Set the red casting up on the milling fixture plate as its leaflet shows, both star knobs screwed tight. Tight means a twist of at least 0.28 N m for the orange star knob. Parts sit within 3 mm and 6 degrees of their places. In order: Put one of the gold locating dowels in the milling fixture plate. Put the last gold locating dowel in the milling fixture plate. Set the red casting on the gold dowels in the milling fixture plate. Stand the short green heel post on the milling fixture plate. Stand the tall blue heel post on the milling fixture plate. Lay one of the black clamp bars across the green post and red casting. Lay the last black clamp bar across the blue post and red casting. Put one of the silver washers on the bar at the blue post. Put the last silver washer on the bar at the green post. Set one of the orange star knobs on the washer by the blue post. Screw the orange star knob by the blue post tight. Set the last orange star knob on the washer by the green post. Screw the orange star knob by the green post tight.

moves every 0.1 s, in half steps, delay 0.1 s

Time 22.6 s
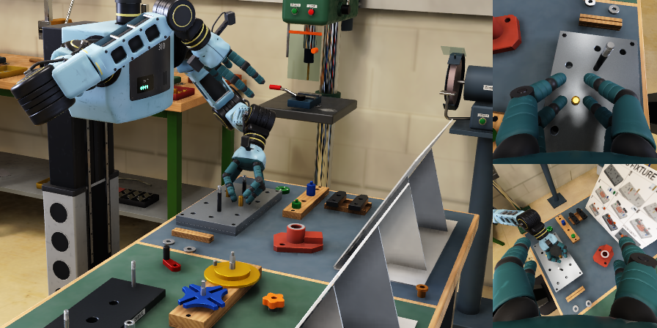C517 R499565640559565547554511417112t519434631i519566631m481566631r481434631e407566582 L502645675480574436404498529022t519519631i519481631m481481631r481520632e493616783

hold
hold
R512526499490494503500t500506500i500494500m500494500r500506500 L500470504500498500500
R526556495478486507500t500512500i500488500m500488500r500512500e540510500 L506442508500494500500
R547594488463478512500t500512500 L527412521500486498500e518482509
R561620485453470514500t500511500i500489500m500489500r500511500 L552398539502476498500
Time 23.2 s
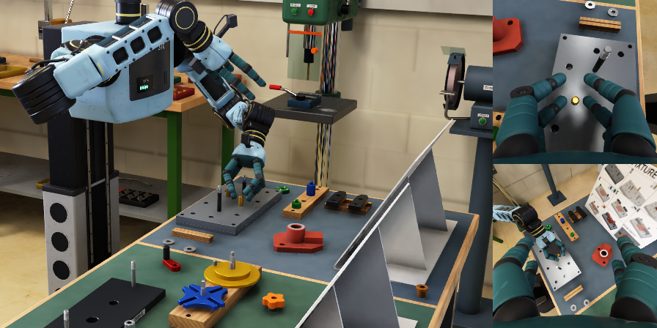C517 R500568640557568546556509418105t519440631i519561632m481561632r481439632e409566582 L502642675480574436404498528022t519519631i519481631m481481631r481520632e494615783

R569638483447466515500t500511500i500489500m500489500r500511500 L571394554502470498500
R573646484447462517500t500511500i500489500m500489500r500511500 L583396562502466498500
R573648484447460519500t500511500i500489500m500489500r500511500 L587396566500466498500
R573648482449458521500t500511500i500489500m500489500r500511500 L589396567498466498500
R571648482451456524500t500511500i500489500m500489500r500511500 L589396567496466498500e518456533
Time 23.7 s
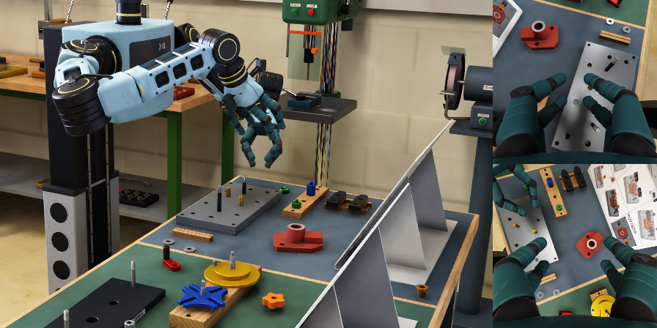C517 R513595636539586533574492433071t519457631i519545632m481545632r481455632e427572585 L516622685494575434400500509022t519519631i519481631m481481631r481520632e498608789

R573648482453454526500t500511500i500489500m500489500r500511500 L589396567496464498500e517458529
R573648482454454532500t500505500i500490500m500490500r500510500 L589398567496464498500e517460525
R571644482456454534500t500504500i500495500m500495500r500505500 L589398567494464498500e517458523
R561626483462460532500t500502499i500498499m500498499r500502499 L591398567492466498500e517460519
R547600486469466528500t500508498i500490498m500490498r500510498 L589396567490466497500e517460515
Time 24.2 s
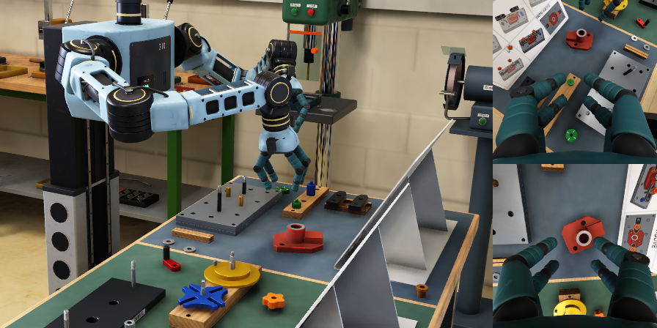C517 R528624631514598513592492463045t519469632i519531632m481531632r481469632e449577597 L534602698511574433401501485022t519519631i519481631m481481631r481520632e502599796

R528562491t500501500i500498500m500498500r500502500 L589396567490466495500e517462511
Ri500499500m500499500r500501500 L585400564490466495500
R502508498494496502500 L571412556490472497500
L556430543492478498500
L535456526494486498500
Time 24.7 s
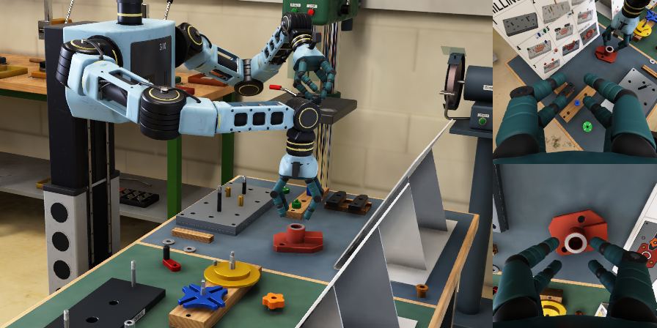C517 R534638630500600500597500478039t519472631i519528631m481528631r481472631e460579608 L552582711527569433407500464022t519519631i519481631m481481631r481520632e505592799

L517478513
hold
hold
L496498500
hold
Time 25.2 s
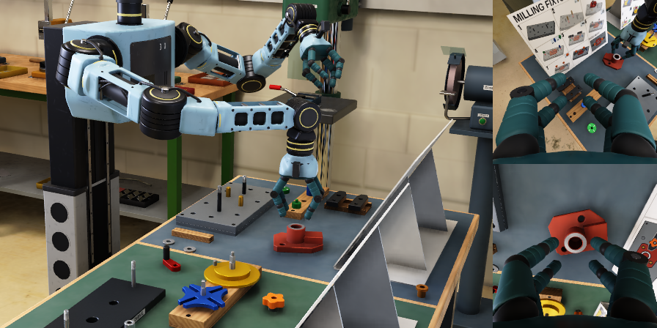C517 R534638630500600500598500478040t519472631i519528631m481528631r481472631e460578608 L557577714531567433409500458022t519519631i519481631m481481631r481520632e506590799

hold
hold
R496500498 L496500498
hold
hold
R496498500 L496498498
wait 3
R498514502
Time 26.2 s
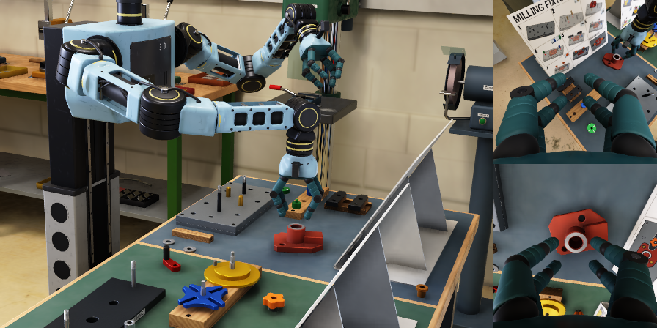C517 R534638629500600500598500478040t519472631i519528631m481528631r481472631e460578608 L557577714531567433409500458022t519519631i519481631m481481631r481520632e506590799

R500528502500502500500
R500542502
R500546502
R498544500500502498500
R498534500t500506500i500494500m500494500r500506500
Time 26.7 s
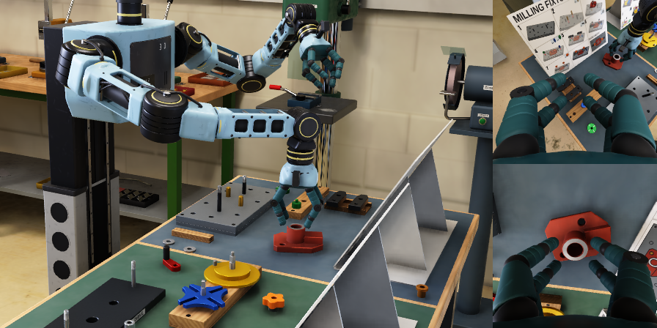C517 R534644630499600500597501477040t519472631i519528631m481528631r481472631e461581610 L557577714531567433409500458022t519519631i519481631m481481631r481520632e506590799

R496520500t500513500i500488500m500488500r500512500
R496510500i500488500m500488500r500512500
Rt500504499i500495499m500495499r500505499
Rt500511495i500482493m500481492r500519492
Rt500521489i500467482m500465481r500534481
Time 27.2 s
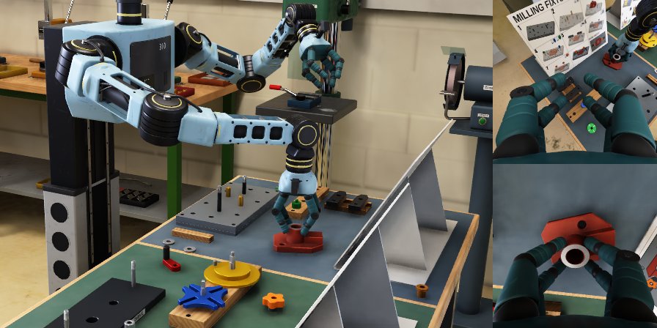C517 R534647630500600500597500476022t519481631i519520631m481521631r481480631e460582610 L557577714531567433409500458022t519519631i519481631m481481631r481520632e506590799

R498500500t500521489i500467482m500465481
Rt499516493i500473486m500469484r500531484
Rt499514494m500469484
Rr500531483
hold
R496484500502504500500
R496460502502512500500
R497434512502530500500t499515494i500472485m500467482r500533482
